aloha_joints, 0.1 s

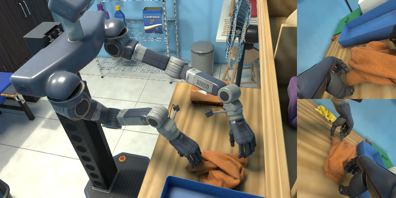R joints -74 36 74 110 -37 -78 -2, 478 -130 65, 0 0 -100, 98 -22 0, 45, tips 15 17 125, 21 77 126, 4 77 125, -12 77 122, -27 79 109. L joints -2 69 -57 36 67 -57 -28, 660 -53 66, 0 0 -100, -58 82 0, 45, tips 15 -17 125, 21 -77 126, 4 -77 125, -12 -77 122, -27 -79 109. Torso joints 556. Base. Camera 605 -729 922, -30 70 -65, 95 30 -12
[-0.033, 1.203, -0.987, 0.634, 1.176, -0.996, -0.491, 0.46, 0.015, -0.017, 0.125, 0.021, -0.077, 0.126, 0.004, -0.077, 0.125, -0.012, -0.077, 0.122, -0.027, -0.079, 0.109, -1.292, 0.627, 1.285, 1.919, -0.644, -1.368, -0.035, 0.47, 0.015, 0.017, 0.125, 0.021, 0.077, 0.126, 0.004, 0.077, 0.125, -0.012, 0.077, 0.122, -0.027, 0.079, 0.109, 0.556, 0.000, 0.000, 0.000]

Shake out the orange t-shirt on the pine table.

[-0.038, 1.195, -0.983, 0.622, 1.176, -0.985, -0.502, 0.47, 0.015, -0.017, 0.125, 0.021, -0.076, 0.126, 0.004, -0.077, 0.125, -0.012, -0.078, 0.122, -0.027, -0.080, 0.109, -1.303, 0.613, 1.296, 1.911, -0.636, -1.355, -0.022, 0.47, 0.015, 0.017, 0.125, 0.021, 0.076, 0.126, 0.004, 0.077, 0.125, -0.012, 0.077, 0.122, -0.027, 0.080, 0.109, 0.556, 0.000, 0.000, 0.000]
